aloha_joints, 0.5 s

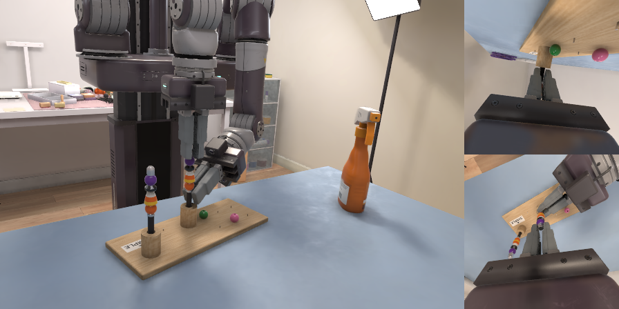R joints -4 38 11 101 0 31 10, 465 -158 156, -1 0 -100, 10 99 0, 11. L joints -27 52 50 74 -36 -63 3, 451 -144 67, 43 -81 -40, 88 47 -1, 9. Torso joints 788. Base. Camera 971 -428 330, -78 55 -30, 56 83 6
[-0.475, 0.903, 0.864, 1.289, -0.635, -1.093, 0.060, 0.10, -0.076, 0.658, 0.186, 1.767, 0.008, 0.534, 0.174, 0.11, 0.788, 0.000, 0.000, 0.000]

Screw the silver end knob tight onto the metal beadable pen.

[-0.475, 0.902, 0.864, 1.290, -0.634, -1.094, 0.062, 0.00, -0.064, 0.650, 0.199, 1.768, 0.012, 0.531, 0.760, 0.07, 0.788, 0.000, 0.000, 0.000]
